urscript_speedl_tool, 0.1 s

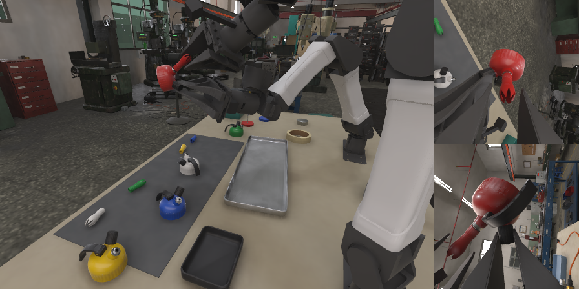R -86 101 538, -85 -24 -47, -30 95 6, 17. L -66 39 526, -70 59 40, -25 -73 64, 36. Camera 363, 0 43 90, 100 -1 0

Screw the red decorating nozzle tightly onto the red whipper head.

speedl(in_tool([-0.004, -0.001, 0.001, 0.00, 0.00, 0.00]), a=5) # right
rq_move(230) # right
speedl(in_tool([-0.013, 0.007, 0.015, 0.00, -0.01, -2.14]), a=5) # left
rq_move(133) # left
